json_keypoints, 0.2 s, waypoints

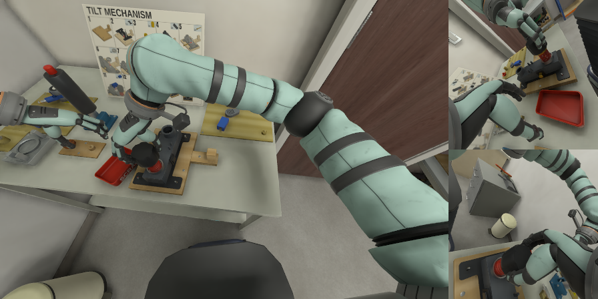R 412 152 132, 0 0 -100, -37 93 0, 48, tips 13 9 105, 20 70 106, 6 70 106. L 481 317 110, 0 0 -100, -39 92 0, 65, tips 13 -1 105, 20 -78 106, 5 -78 105. Base. Head -6 42. Camera 216 -7 441, 53 -8 -85, -10 -99 3
{"right": {"points": [411.9, 152.3, 252.2, 425.1, 120.5, 132.3, 399.8, 183.6, 132.1], "thumb": [12.7, 9.4, 104.7], "index": [20.0, 69.8, 105.5], "middle": [5.6, 70.0, 105.8]}, "left": {"points": [480.7, 317.1, 230.3, 464.5, 356.0, 110.3, 497.7, 278.2, 110.4], "thumb": [12.7, -0.8, 104.6], "index": [19.9, -78.1, 105.5], "middle": [5.5, -77.9, 105.4]}, "base": [0.0, 0.0, 0.000], "head": [-0.106, 0.733]}

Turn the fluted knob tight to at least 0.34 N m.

{"right": {"points": [411.6, 150.9, 252.7, 410.9, 126.1, 132.6, 413.7, 176.4, 132.7], "thumb": [13.7, 31.4, 100.7], "index": [19.0, 57.8, 103.5], "middle": [4.6, 57.0, 102.8]}, "left": {"points": [480.8, 316.9, 230.2, 464.5, 356.2, 110.2, 497.9, 277.9, 110.2], "thumb": [12.7, -0.6, 104.2], "middle": [5.4, -78.1, 105.4]}, "base": [0.0, -0.1, -0.001], "head": [-0.105, 0.733]}
